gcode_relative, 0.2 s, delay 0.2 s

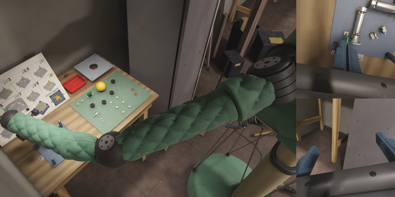R 243 -120 693, 80 58 -14, 59 -73 34, 110. L 751 850 935, 2 -20 -98, -100 -8 0, 2. Base. Camera -17 894 1983, 44 -45 -78, -69 -72 3

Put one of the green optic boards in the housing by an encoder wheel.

T2 G91 G1 X-0.4 Y-0.3 Z-3.0 A0.3 B0.2 C-0.1 S0.0
